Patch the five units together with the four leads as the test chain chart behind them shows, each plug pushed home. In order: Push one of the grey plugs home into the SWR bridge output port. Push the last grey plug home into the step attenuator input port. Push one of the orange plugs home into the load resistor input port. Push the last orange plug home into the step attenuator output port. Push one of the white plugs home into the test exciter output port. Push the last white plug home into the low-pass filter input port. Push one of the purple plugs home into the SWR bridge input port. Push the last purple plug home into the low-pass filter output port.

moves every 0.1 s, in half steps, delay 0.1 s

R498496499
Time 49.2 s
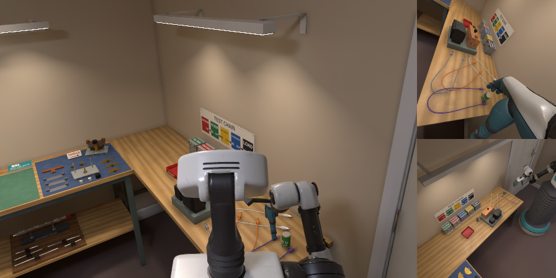C524 R543689481500600500502500600096t515488623i521606624m504606625r487607622l472604602e569699411

Rm500498500
Ri498500500m500481499r500489501l500498501
Ri496500500m500456485r500458494l502476507
Ri495500500m502445462r502437467l506446496
Rm502459456r503449447l507439468
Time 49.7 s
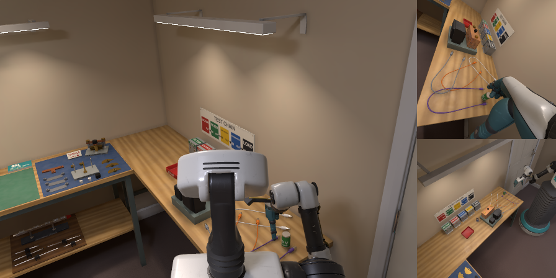C524 R543689481500600500502500600086t515488623i518605624m504572617r487577620l473589608e569699411

Ri498500500m502482469r502477457l505461455
Rl501488464
Rm500499494r500500496l500500486
Rt500501500i500499500m500500495r500501495l500501494
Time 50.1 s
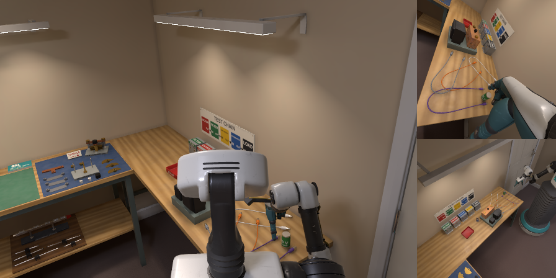C524 R543689481500600500502500600071t515488623i516605624m506544579r490540571l479538566e569699411

Rt500511501i500489501
R497492497t500514501i500488501
Rt500514499i499485495r500500499
R498492499t500511493i500486488
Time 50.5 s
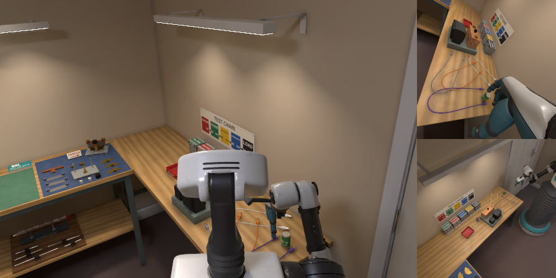C524 R543689481500600500502500600054t515500624i516594625m506544574r490541566l478539560e569699411

Rt501513485i501487483
Rt500510485i501490488
Rt501511489i501490494
Rt501511495i501490499
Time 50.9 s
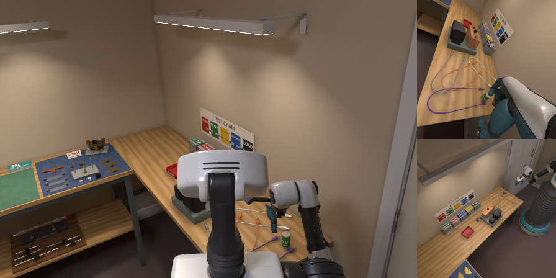C524 R543688481500600500502500600030t516515610i516576608m506544574r490540566l478539560e569699411

Rt501510498i501495500
R497496497t500503499i500496500
R495494495i500498500
Rt500499500
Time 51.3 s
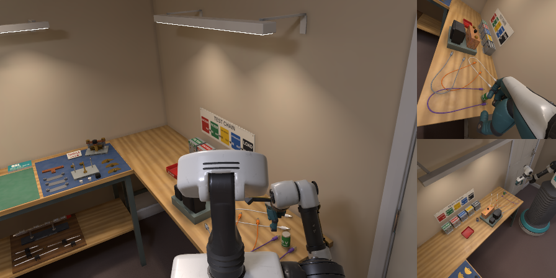C524 R543688481500600500502500600017t517524606i517568608m506543574r490540566l478539560e569699411

Rt500502500
Rt500501500i500498499
Rt500505498i501493497m500500498r500500498l501501498
Rt500502499i500498499m501500500r500500499l501500499
Rt501500501i500501501m500500501 B502502499
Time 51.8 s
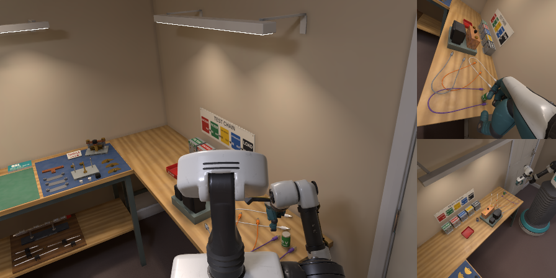C524 R543688480500600500502500600014t517525606i518565607m506543573r490540566l478539560e568699411

Rt500500501r500500501l500500501 B505506497
Rt500500501 B508511495
Ri500501500 B512516493
R494498502 B515520491
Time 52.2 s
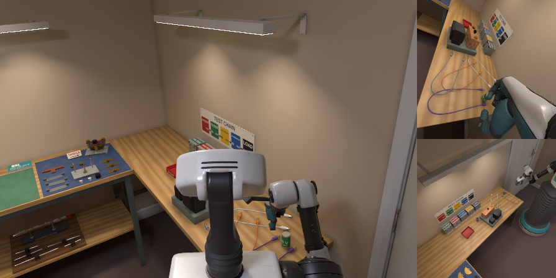C524 R542688482500600500503500600013t517527606i518566608m506543574r490540566l479539560e566699413

B519524488
B522528486
B525532485
B527535483
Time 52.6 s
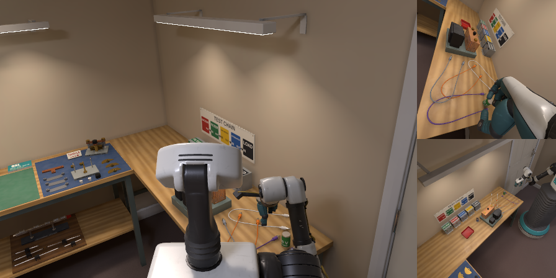C524 R536688487500600500506500600013t517527607i518567608m506543574r490540566l479539560e558699419

B530538481
B534542480
B536545479
B538547477
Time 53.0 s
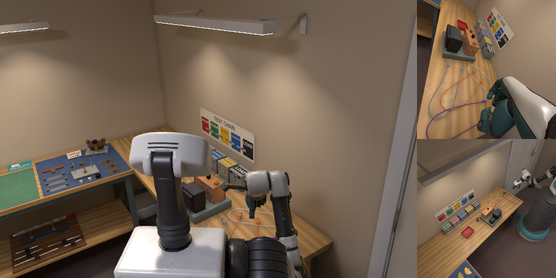C524 R527688499500600500512500599013t517527607i518567608m506543574r490540566l479539560e545699429

B540549476
B542552475
B543554474
B544555473
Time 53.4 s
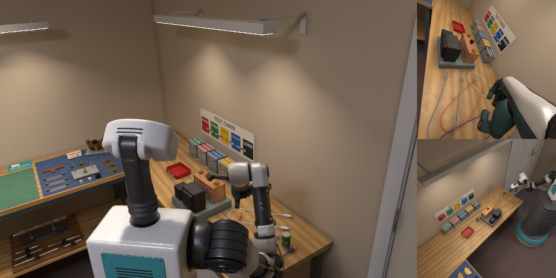C524 R517688513500600500518500598013t517527607i518567608m506543574r490540566l479539560e529699443

B546557472
B546557472
B546558472
B547558472
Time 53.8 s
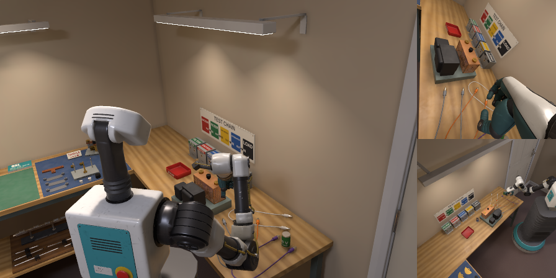C524 R505688534500600500527500596013t517527607i518567608m506543574r490540566l479539560e512699461

B546557472
B546557472
B546557472
B545556473
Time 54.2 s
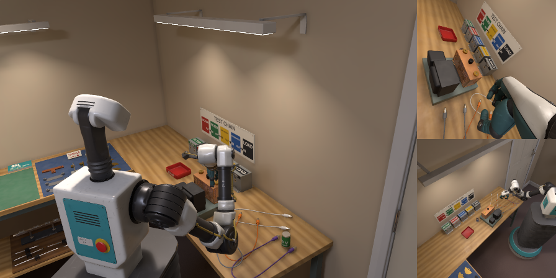C524 R495688554500600500535500594013t517527607i518567608m506543574r490540566l479539560e497699480

B543554474
B542552475
B540550476
B538548476
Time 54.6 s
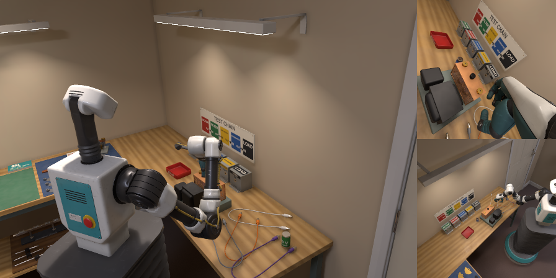C524 R488688574500600500543500591013t517527607i518567608m506543574r490540566l479539560e483699500

B536545478
B533542480
B531539481
B528535483
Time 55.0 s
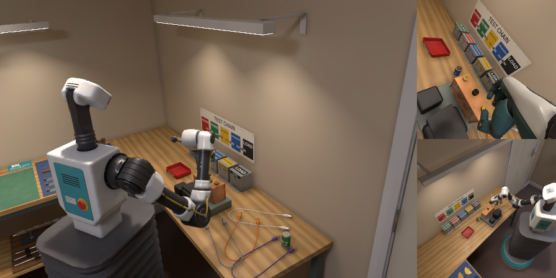C524 R483688591500600500548500587013t517527607i518567608m506543574r490540566l479539560e473699517

B525532485
B522528486
B519524488
B516520490
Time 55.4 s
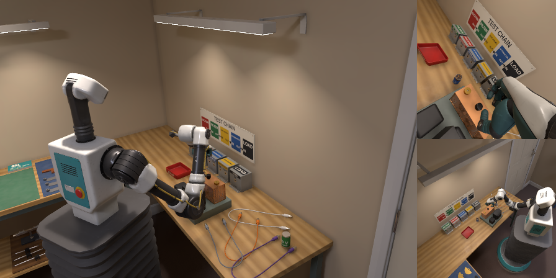C524 R480688603500600500553500585013t517527607i518567608m506543574r490540566l479539560e467699530

B512515493
B509511495
B505507497
hold
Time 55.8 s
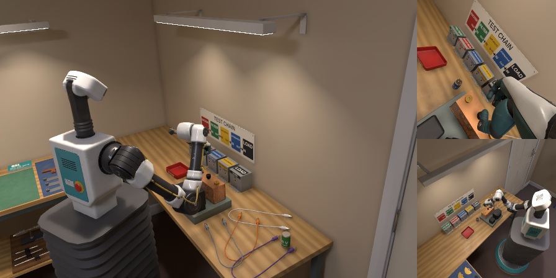C524 R479688609500600500555500584013t517527607i518567608m506543574r490540566l479539560e464699536

hold
hold
hold
hold
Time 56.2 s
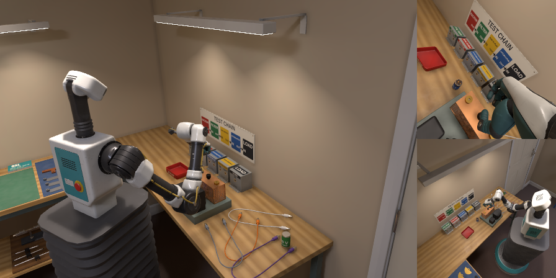C524 R479688609500600500555500584013t517527607i518567608m506543574r490540566l479539560e464699537

R498500501502500501500
R507508486510506508500
R515518471521512517500
R517522462526516526500
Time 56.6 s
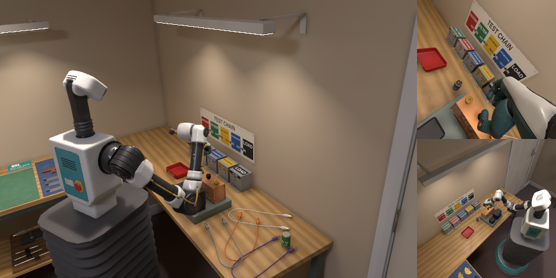C524 R479689609498600502556499583013t517527607i518567608m506543574r490540566l479539560e465699534

R515520463523516531500
R511518470519518532500
R510518475515520531500
R506516478513520532500
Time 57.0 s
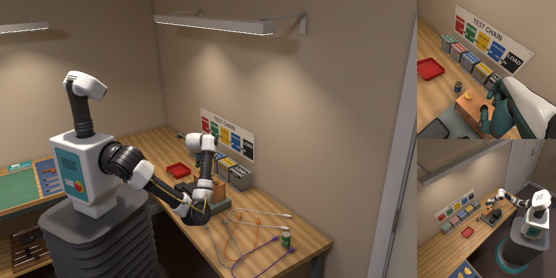C524 R482693603483597517564498577013t517527607i518567608m506543574r490540566l479539560e475695512

R506514478511520534500
R507512479511522534500
R505510482511522534500
R504508484509520533500
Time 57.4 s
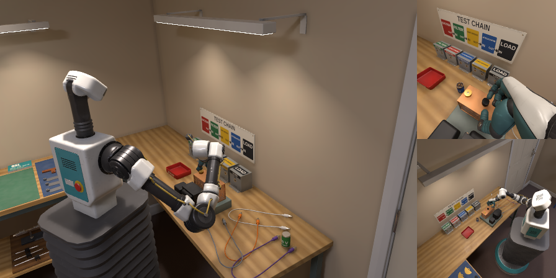C524 R483696598463588531575509566013t517527607i518567608m506543574r490540566l479539560e479690497

R503506487509520533500
R503502489509522533500
R502502491509522533500
R502500491509522533500
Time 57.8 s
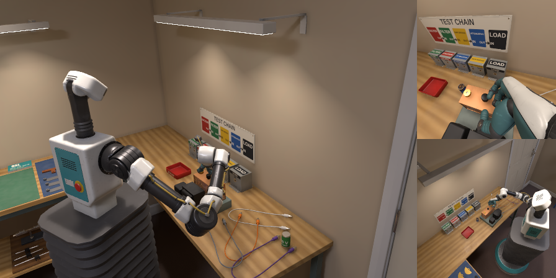C524 R484698596449575542580523556013t517527607i518567608m506543574r490540566l479539560e481684488

R502498493509522533500
R503496495509522533500
R503496497509522533500
R504494499509522533500
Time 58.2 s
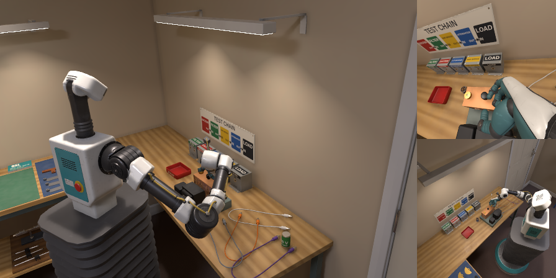C524 R485697595441560555581538545013t517527607i518567608m506543574r490540566l479539560e482680481

R504492499509522533500
R504492499511522532500
R504492499511522532500
R506492500509522533500
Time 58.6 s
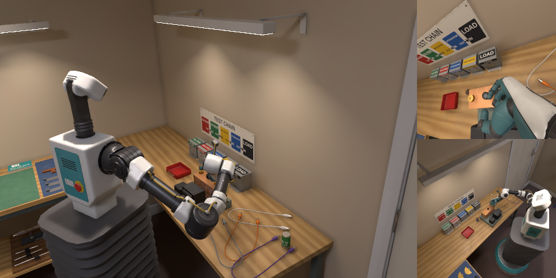C524 R486696595439542567576554536013t517527607i518567608m506543574r490540566l479539560e482676477

R507490502509522533500
R509492502509522533500
R508492500508522531500
R510494499508524531500
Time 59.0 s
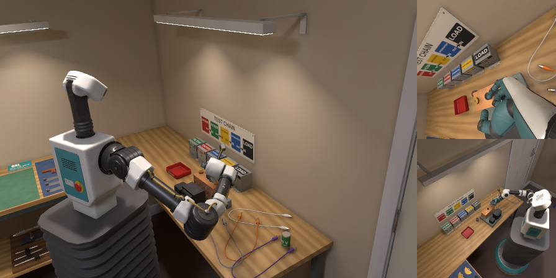C524 R487694595442526577569566530013t517527607i518567608m506543574r490540566l479539560e482674474

R510492499509522533500
R510494499509522533500
R512494499509522533500
R513494501509522533500
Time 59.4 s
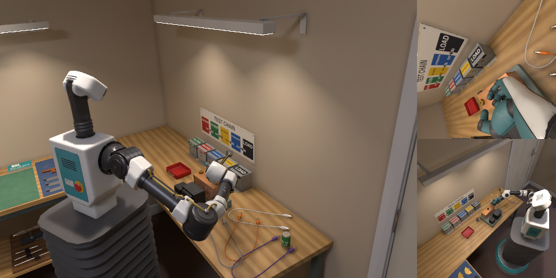C524 R490692595452507587555580524013t517527607i518567608m506543574r490540566l479539560e481672471

R514494498509522533500
R514494498509522533500
R514496498509522533500
R514496498509522533500
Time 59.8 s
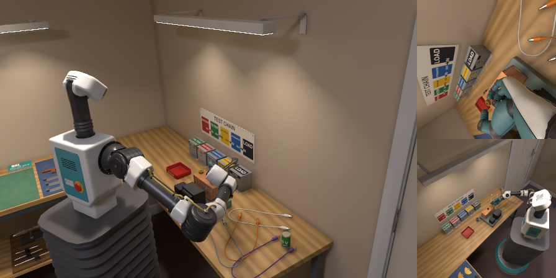C524 R494691595466492594539590521013t517527607i518567608m506543574r490540566l479539560e480671469

R514498496509522533500
R514498496509522533500
R514498496509522533500
R513498494509522533500
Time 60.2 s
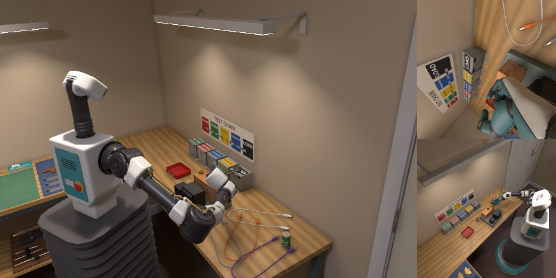C524 R498690594484481597521595522013t517527607i518567608m506543574r490540566l479539560e479671467

R513500494509522533500
R512502492509522533500
R512502492509522535500
R512504492509520535500
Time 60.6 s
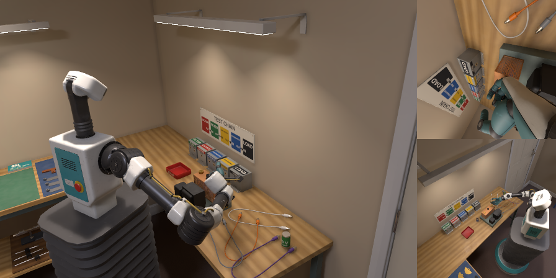C524 R502690592501474597505597526013t517527607i518567608m506543574r490540566l479539560e478671465

R511506493509520533500
R510508491509520533500
R508508490511520532500
R508510490511520534500
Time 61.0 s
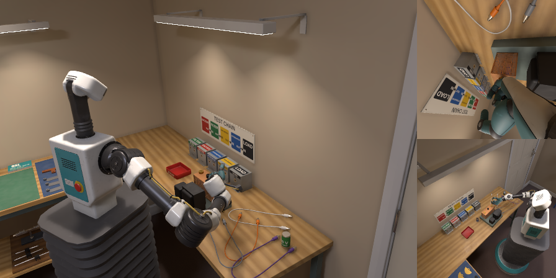C524 R506692590523471593484593533013t517527607i518567608m506543574r490540566l479539560e476672463

R508510490509520535500
R506510490509520535500
R505512488509520535500
R503514487509520535500
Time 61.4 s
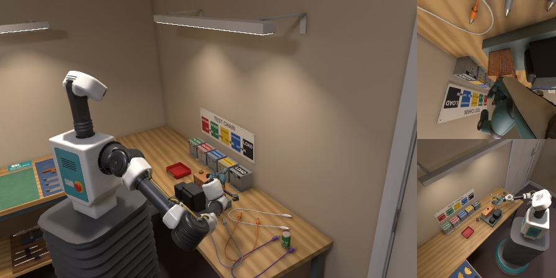C524 R508694587542473586468585543013t517527607i518567608m506543574r490540566l479539560e473674462

R503516487509520533500
R501516487509520533500
R501516487509518535500
R499516488509518535500
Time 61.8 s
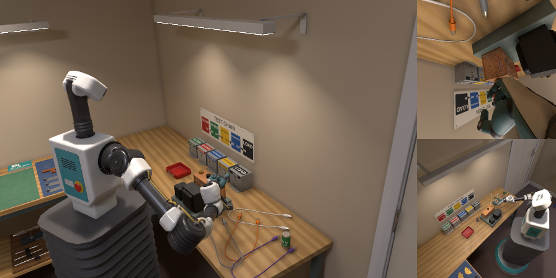C524 R510698583560479578456573553013t517527607i518567608m506543574r490540566l479539560e470676460

R498516486509520535500
R498516486511520534500
R496518486511520534500
R496518486511520534500
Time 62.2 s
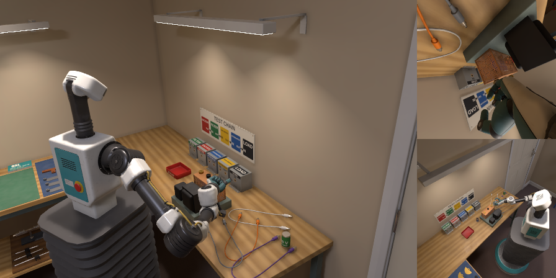C524 R511702579573491568448557564013t517527607i518567608m506543574r490540566l479539560e467677458

R494518487509518535500
R494518487509518535500
R494516487511520532500
R494516487511520532500
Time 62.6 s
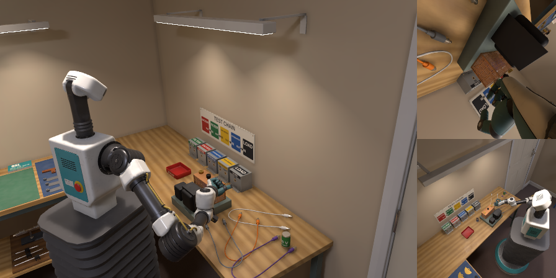C524 R511707575581505558445539574013t517527607i518567608m506543574r490540566l479539560e463679457

R492516488511520532500
R493514489511520532500e493500496
R493514489513518532500e507492494
R493514489512518530500e505490495
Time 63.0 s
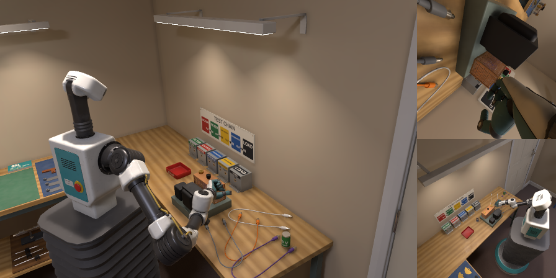C524 R510711571586520547449521584013t517527607i518567608m506543574r490540566l479539560e459681455

R493514489513518532500
R491514490513520532500
R491512490513520532500
R491514490513522532500
